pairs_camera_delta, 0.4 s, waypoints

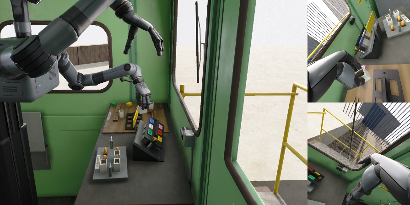R -39 -183 937, -1 95 31, 100 3 -5, 96, tips 17 -13 122, 29 106 123, 6 107 125, -18 107 121. L -67 22 1541, -1 95 32, -63 -25 74, 21, tips 16 -27 124, 25 -64 125, 6 -65 124, -13 -40 59. Base. Camera 639, 1 -95 -31

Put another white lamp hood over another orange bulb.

R: position x=+0 y=+0 z=+0 | L: position x=-27 y=-32 z=-93 rotation rx=+0.0 ry=-12.1 rz=-3.6 grip=-15 thumb thumb_x=+2 thumb_y=-16 thumb_z=-4 index index_x=-1 index_y=+9 index_z=-2 middle middle_x=+0 middle_y=+6 middle_z=-2 ring ring_x=+0 ring_y=-1 ring_z=-1 | base forward=+0 left=+0 turn_left=+0.0
